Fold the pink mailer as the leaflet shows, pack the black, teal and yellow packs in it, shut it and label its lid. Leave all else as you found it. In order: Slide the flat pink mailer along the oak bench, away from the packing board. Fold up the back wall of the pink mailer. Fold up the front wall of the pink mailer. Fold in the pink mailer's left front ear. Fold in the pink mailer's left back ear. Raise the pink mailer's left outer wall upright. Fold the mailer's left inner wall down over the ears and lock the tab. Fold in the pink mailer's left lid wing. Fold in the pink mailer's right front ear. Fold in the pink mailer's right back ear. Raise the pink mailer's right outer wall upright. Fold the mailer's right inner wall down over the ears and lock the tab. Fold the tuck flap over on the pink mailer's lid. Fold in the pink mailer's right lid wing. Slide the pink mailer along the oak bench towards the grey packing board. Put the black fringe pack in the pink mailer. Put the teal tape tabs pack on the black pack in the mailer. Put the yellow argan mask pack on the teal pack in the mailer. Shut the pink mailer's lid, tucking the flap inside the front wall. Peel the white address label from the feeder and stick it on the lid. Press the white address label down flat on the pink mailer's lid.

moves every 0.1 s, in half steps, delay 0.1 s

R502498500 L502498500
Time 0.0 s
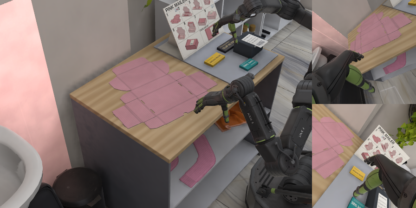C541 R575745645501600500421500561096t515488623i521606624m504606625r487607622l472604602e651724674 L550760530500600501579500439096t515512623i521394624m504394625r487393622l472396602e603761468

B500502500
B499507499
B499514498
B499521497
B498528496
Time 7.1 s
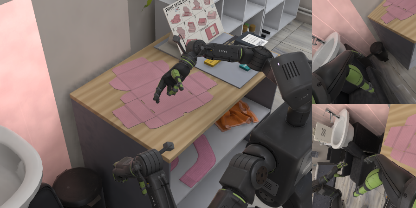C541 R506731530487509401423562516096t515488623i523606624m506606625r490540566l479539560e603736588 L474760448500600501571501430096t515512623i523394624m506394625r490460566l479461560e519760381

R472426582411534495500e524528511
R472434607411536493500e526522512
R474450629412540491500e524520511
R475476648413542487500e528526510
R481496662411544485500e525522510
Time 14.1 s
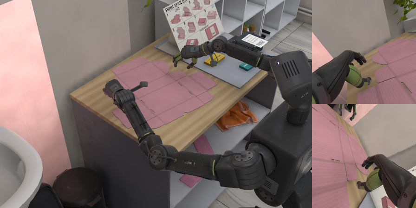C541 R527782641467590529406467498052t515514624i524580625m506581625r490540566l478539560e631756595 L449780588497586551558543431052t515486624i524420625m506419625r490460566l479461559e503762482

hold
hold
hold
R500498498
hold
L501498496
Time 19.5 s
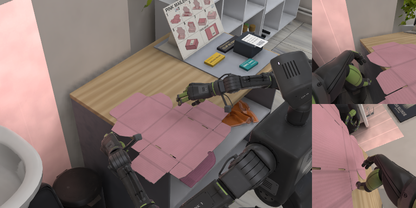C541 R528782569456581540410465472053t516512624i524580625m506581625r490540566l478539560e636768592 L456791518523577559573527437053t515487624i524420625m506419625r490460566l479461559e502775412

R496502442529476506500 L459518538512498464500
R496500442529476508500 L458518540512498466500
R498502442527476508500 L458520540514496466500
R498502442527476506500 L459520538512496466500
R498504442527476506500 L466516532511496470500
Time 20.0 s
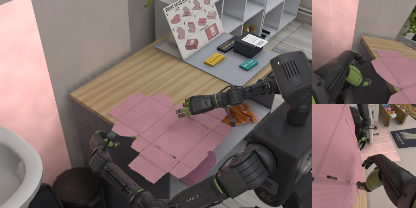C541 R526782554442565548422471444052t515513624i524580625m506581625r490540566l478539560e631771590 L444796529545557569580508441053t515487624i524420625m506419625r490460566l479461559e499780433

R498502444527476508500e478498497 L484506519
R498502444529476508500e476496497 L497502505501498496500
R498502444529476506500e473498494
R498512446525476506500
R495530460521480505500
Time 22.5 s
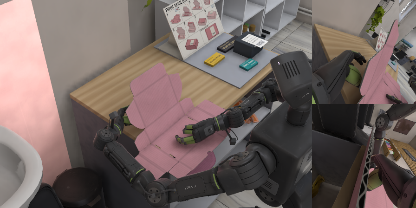C541 R522791532420539545449492415052t515514625i523580625m506581625r490540566l478539560e624777585 L480775541585535540542501409050t515485624i524420625m506419625r490460566l479461559e498779445

L554504477492502537500t501504500
Ri506504500 L549506480494496538500
L545508481494492538500t500505500
L540506484496488536500t500505501
L538506484498484536500t499505501
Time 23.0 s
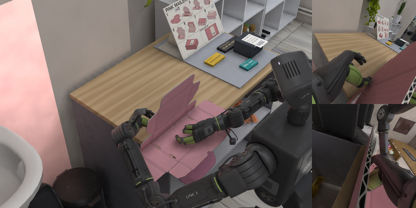C541 R522791532420539545448492415052t515514625i523580625m506581625r490540566l478539560e624777585 L492777536570562537542507409051t517485624i524420625m506419625r490460566l479461559e499779434

Ri506504501 L537508480500482535500
L531508478502486529500t499505500
L519506488503492515500
Ri507504500 Lt499505500
Lt500506500
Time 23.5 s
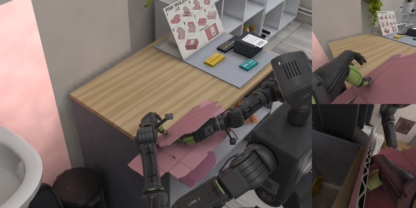C541 R522791532420539545448492415052t515514625i524580626m506581625r490540566l478539560e624777585 L499779532545578544549519415051t515485624i524420625m506419625r490460566l479461559e500778422

hold
L485500503499500496500t501507500
L449498509501504484500
Ri506504500 L416496508503506476500
L407494494505502479500
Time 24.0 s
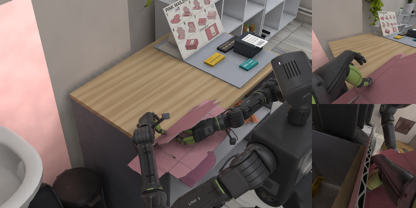C541 R522790532420539545448492415052t515514625i524580625m506581625r490540566l478539560e624777585 L495779532550575543549517414054t516489624i524420625m506419625r490460566l479461559e500778424

L409494476503498484500t499502500
L414496463500496490500t499501500
Ri506505501 L416496455500494492500t499499500
L419496451499492494500t499497500
R504504501t500493499i506513500m500507500 L424492453498494498500t500496500
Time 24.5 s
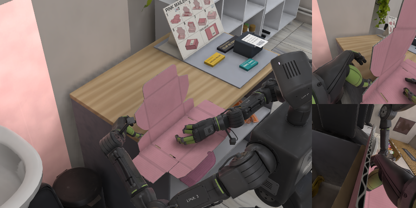C541 R522790532420539545448492415052t515514625i524580625m506581625r490540566l478539560e624777585 L471778525560566545552511415056t515491624i524420625m506419625r490460566l479461559e497775427

R507478497i506514500 L440486458494500509500
R508452492501502496500i506515499 L460480467492504519500
R510432492i499504499 L482476478492506527500
R510440492i495496500 L499476485492506525500
R507466495i494493500 L504484493495504515500
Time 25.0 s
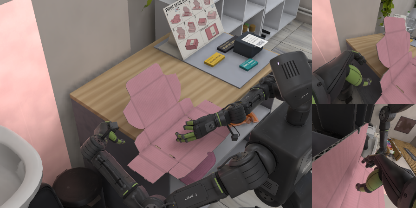C541 R523781531421540546447493415069t515507624i528594625m506587625r490540566l478539560e620770587 L456774514551575541550513414053t515487625i524420625m506419625r490460566l479461559e494768426

hold
hold
hold
hold
R504498501
L505496503
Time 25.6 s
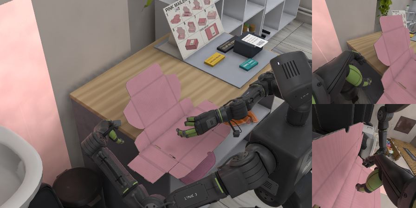C541 R523778530421541546447493415066t515506624i524588625m506587625r490540566l478539560e619769588 L456773514548578539548514413053t515487625i524420625m506419625r490460566l479461559e494768426

R503498503 L507496504
hold
hold
hold
B495501500
B484505499
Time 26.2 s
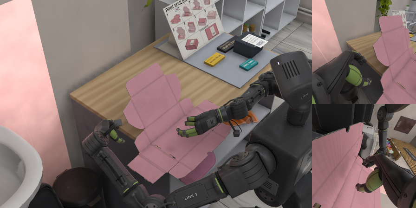C541 R524778531421541546447493415066t515506624i524588625m506587625r490540566l478539560e620769587 L457773514548578539548514413053t515487625i524420625m506419625r490460566l479461559e494768426

B469511499
B456515499
B449517499
B450517498
L499500506 B457515498
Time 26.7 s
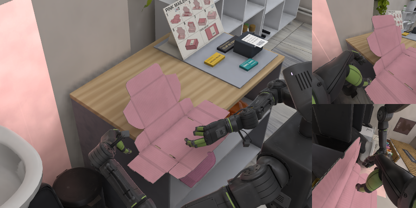C541 R533778514421540546447493415066t515506624i524588625m506587625r490540566l478539560e628769571 L466773498548578539548514413053t515487625i524420625m506419625r490460566l479461559e502768409

B470510499
B486505500
hold
hold
hold
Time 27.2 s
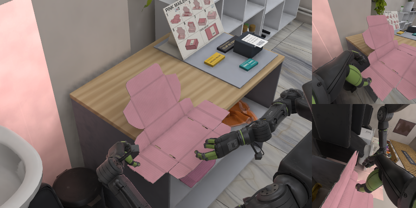C541 R539778502421541547446493416066t515506624i524588625m506587625r490540566l478539560e636769558 L472773486549578539548514413053t515487625i524420625m506419625r490460566l479461559e508768398

hold
hold
hold
R502498500
hold
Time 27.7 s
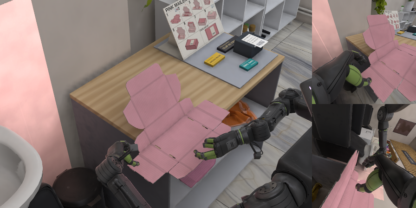C541 R539778502421541547447493416066t515506624i524588625m506587625r490540566l478539560e635769558 L472773486549578539548514413053t515487625i524420625m506419625r490460566l479461559e508768398

hold
R506498501489510502500 L517498514500512510500t500503500i500497500m500497500
R507496504477518503500 L533500528500524520500t500514500i500485500m500485500
R509498506472522504500 L539502537499528524500t500515500i500485500m500485500
R510498508472522504500 L539502535498528526500i500489500m500489500
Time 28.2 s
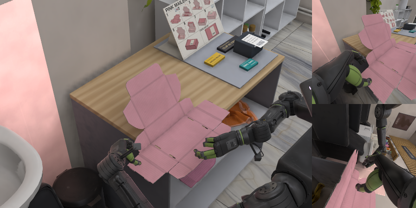C541 R539778502424544548441486420066t515506624i524588625m506587625r490540566l478539560e636773557 L475774489546582535539517409062t515491625i524415626m506414625r490460566l479461559e508768400

R511498506472522504500 L540504533499528524500
R511498506472522504500 L538502533499526524500
R511498506472524504500 L537502535501528525500
R510498508472524504500 L539504535501528525500
R510500508472522504500 L540502533499526524500
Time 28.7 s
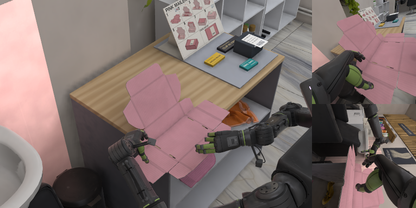C541 R542779504433555551427465441066t515506624i524588625m506587625r490540566l478539560e637784550 L484776498533591523509521403084t515503624i524404625m506404625r490460566l479461559e507768409

R512500511472522504500 L540502533499526524500
R512500511472522504500 L538502533499528524500
R512502511474522505500 L538504533499528524500
R513502513475522503500e505522479 L540504533499528522500
R513502513473522502500e504520480 L540504533499528522500
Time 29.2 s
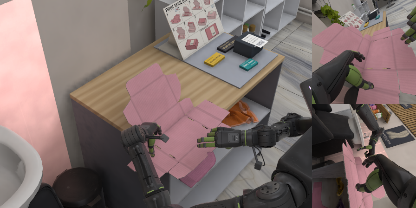C541 R545780507441565548419450468066t515506624i524588625m506587625r490540566l478539560e639792543 L493777507517597515479519404084t515503624i524404625m506404625r490460566l479461559e507767418

R515504514472522504500e505522477 L540504533499528524500
R516506512472522504500 L540504533501526525500
R516504512472522504500 L540504531501526525500
R514502511475520503500 L538504531499528524500
R510502508485514501500 L540510531499528524500
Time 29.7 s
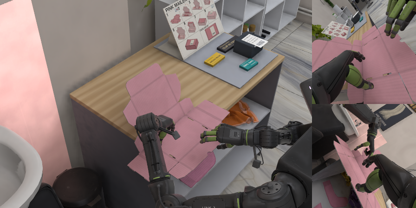C541 R549782510448575541417444500066t515506624i524588625m506587625r490540566l478539560e640798537 L503779516498599513452510413084t515503624i524404625m506404625r490460566l479461559e508766427

R505500503496506501500 L536520531499526522500
L526544522499518514500
L514564511500508508500
L506560501
L502540498
